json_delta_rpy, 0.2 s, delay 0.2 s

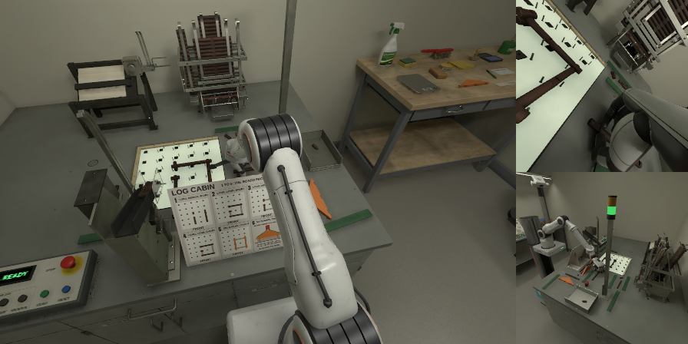R 804 48 800, 0 -20 -98, 100 1 0, 1, tips 25 49 154, 26 82 156, 9 61 96, -14 58 86, -30 57 77. Base. Head -12 47. Camera 21 140 1641, 67 -14 -73, -21 -98 0

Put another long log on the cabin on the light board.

{"arm": {"position": {"x": -1.3, "y": 3.9, "z": 18.5}, "rotation": {"roll": -0.4, "pitch": 0.5, "yaw": 1.9}, "grip": 0.00, "middle": {"middle_x": 0.0, "middle_y": 1.2, "middle_z": -2.3}, "ring": {"ring_x": 0.1, "ring_y": 0.6, "ring_z": -2.4}, "little": {"little_x": -0.5, "little_y": 1.1, "little_z": -2.8}}}
